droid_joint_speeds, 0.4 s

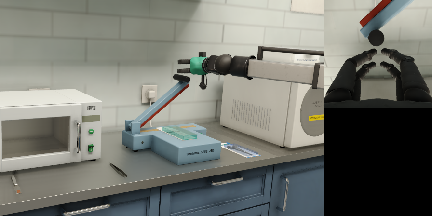R joints 24 156 203 -68 -22 -20, 991 -510 332, 70 -70 -14, 70 71 0, 9, tips 18 -10 147, 18 16 147, -18 13 147, -18 -13 147. Torso joints 917. Camera 726 1132 486, 20 -96 -20, -97 -22 6

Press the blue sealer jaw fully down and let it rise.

[0.02, 0.001, 0.000, 0.28, -0.03, -0.26, 1.00, 0.000, 0.009, 0.000, 0.000, -0.014, 0.000, 0.000, -0.017, 0.000, 0.000, 0.017, 0.000, 0.000]
